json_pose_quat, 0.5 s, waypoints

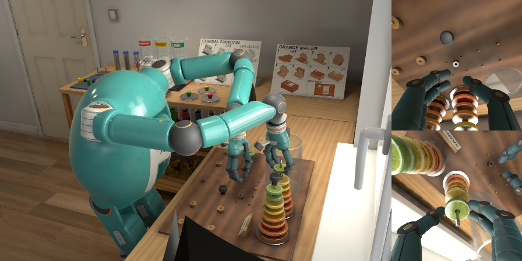R 579 -36 190, 10 13 -99, -75 66 1, 42, tips 0 -30 145, 12 29 147, -12 29 147. L 435 4 103, 12 -12 -98, 45 89 -6, 22, tips 0 20 146, 12 -19 147, -12 -19 147. Base. Camera 743 -1146 880, -34 83 -44, 93 35 -6
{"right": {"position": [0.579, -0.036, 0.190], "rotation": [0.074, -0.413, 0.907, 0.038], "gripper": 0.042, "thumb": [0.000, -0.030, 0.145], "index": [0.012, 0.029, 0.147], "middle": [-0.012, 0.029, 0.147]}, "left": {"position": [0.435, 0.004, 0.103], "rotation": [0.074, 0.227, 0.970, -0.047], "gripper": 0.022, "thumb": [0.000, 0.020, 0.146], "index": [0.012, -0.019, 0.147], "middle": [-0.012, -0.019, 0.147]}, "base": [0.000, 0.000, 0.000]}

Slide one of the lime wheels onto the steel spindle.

{"right": {"position": [0.579, -0.035, 0.170], "rotation": [0.075, -0.413, 0.907, 0.038], "gripper": 0.047, "thumb": [0.000, -0.033, 0.146], "index": [0.012, 0.033, 0.147], "middle": [-0.012, 0.033, 0.147]}, "left": {"position": [0.434, -0.001, 0.059]}}
